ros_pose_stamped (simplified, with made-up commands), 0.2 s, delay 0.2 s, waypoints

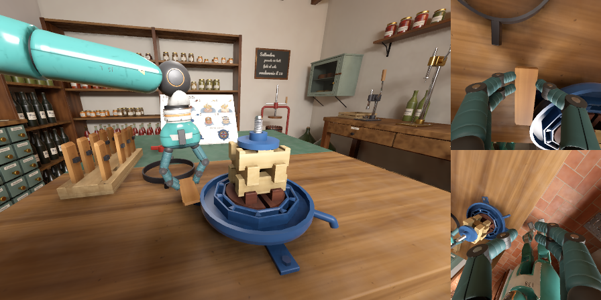R 503 -192 295, 2 17 -98, -32 -93 -17, 28, tips 0 -22 146, 12 22 147, -12 22 147. L 497 281 46, 1 -5 -100, 69 -72 4, 31, tips 0 24 145, 12 -24 147, -12 -24 147. Base. Head 24 17. Camera 194 38 242, 87 39 -30, 41 -91 0
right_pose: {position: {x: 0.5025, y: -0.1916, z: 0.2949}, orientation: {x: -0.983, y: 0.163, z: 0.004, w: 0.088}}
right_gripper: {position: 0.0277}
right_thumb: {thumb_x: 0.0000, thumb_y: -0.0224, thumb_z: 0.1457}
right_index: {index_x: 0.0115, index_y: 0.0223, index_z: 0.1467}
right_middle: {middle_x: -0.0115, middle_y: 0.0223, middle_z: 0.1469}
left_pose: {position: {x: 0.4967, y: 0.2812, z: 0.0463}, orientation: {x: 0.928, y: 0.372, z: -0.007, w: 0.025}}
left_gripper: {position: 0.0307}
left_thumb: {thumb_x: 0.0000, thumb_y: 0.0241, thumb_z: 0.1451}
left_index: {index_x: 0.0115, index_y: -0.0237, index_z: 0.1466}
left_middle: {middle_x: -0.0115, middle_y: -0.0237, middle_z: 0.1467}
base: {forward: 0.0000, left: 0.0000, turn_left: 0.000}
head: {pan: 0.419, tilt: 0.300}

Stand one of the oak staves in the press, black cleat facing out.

right_pose: {position: {x: 0.4311, y: -0.1292, z: 0.3722}, orientation: {x: -0.926, y: 0.233, z: 0.003, w: 0.296}}
right_gripper: {position: 0.0179}
right_thumb: {thumb_x: 0.0000, thumb_y: -0.0151, thumb_z: 0.1432}
right_index: {index_x: 0.0115, index_y: 0.0169, index_z: 0.1449}
right_middle: {middle_x: -0.0115, middle_y: 0.0162, middle_z: 0.1451}
left_pose: {position: {x: 0.4762, y: 0.2432, z: 0.1225}, orientation: {x: 0.909, y: 0.408, z: -0.081, w: 0.031}}
left_gripper: {position: 0.0163}
left_thumb: {thumb_x: 0.0000, thumb_y: 0.0090, thumb_z: 0.1403}
left_index: {index_x: 0.0115, index_y: -0.0115, index_z: 0.1434}
left_middle: {middle_x: -0.0115, middle_y: -0.0115, middle_z: 0.1433}
base: {forward: -0.0001, left: 0.0001, turn_left: 0.000}
head: {pan: 0.417, tilt: 0.300}
